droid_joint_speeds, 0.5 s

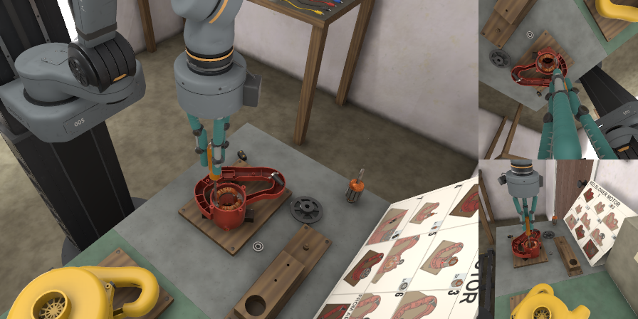R joints -18 19 10 101 -24 82 -24, 520 38 204, -1 0 -100, -2 -100 0, 18. Torso joints 745. Camera 825 -267 670, -43 53 -73, 77 64 2

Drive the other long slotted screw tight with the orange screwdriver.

[-0.03, 0.04, 0.02, -0.02, -0.01, 0.02, 0.22, 0.92, 0.000]
